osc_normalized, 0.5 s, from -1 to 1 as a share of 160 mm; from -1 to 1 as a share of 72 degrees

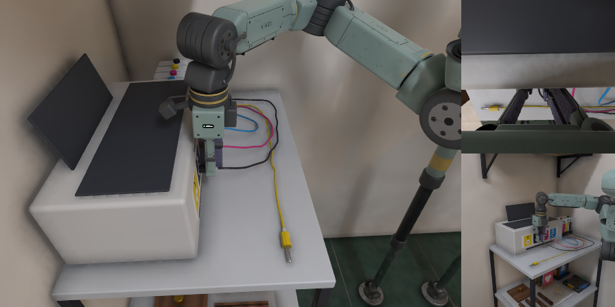R 685 0 73, 7 0 -100, -2 -100 0, 14. Camera 634 463 479, 2 -77 -63, -100 2 -5

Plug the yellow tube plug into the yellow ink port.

[-0.004, 0.001, 0.000, 0.000, 0.000, 0.000, 0.46]
